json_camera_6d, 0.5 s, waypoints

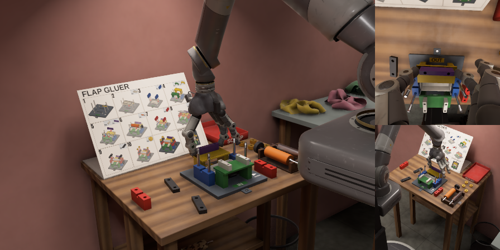R 65 61 1250, 6 94 33, 84 -23 50, 85, tips 0 -57 176, 30 96 176, 0 51 178, -30 95 176. Base. Camera 547, -4 -95 -32
{"arm": {"position": [0.065, 0.061, 1.250], "rotation": [-0.545, -0.243, 0.803, 0.836, -0.226, 0.499], "gripper": 0.085, "thumb": [0.000, -0.057, 0.176], "index": [0.030, 0.096, 0.176], "middle": [0.000, 0.051, 0.178], "ring": [-0.030, 0.095, 0.176]}, "base": [0.000, 0.000, 0.000]}

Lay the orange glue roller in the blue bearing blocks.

{"arm": {"position": [0.074, 0.033, 1.241], "rotation": [-0.588, -0.232, 0.775, 0.807, -0.239, 0.541], "gripper": 0.113, "thumb": [0.000, -0.070, 0.176], "index": [0.030, 0.122, 0.159], "middle": [0.000, 0.066, 0.178], "ring": [-0.030, 0.122, 0.159]}, "base": [0.000, 0.000, 0.000]}
